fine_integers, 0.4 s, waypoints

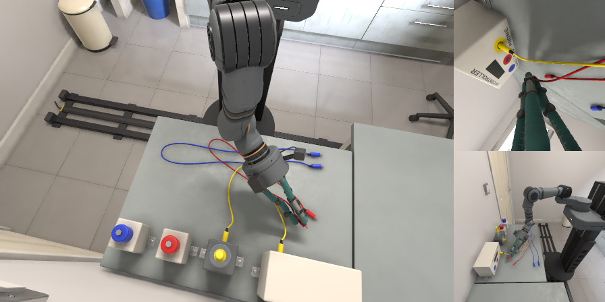R 613 262 65, 48 68 -55, -30 -46 -84, 15. Base. Camera 769 105 722, -41 -9 -91, -22 97 0
61342,26202,6472,-20777,6336,-3664,1517,0,0,0

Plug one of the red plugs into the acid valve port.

61333,10282,8586,-18992,11357,-6343,23,1,4,0
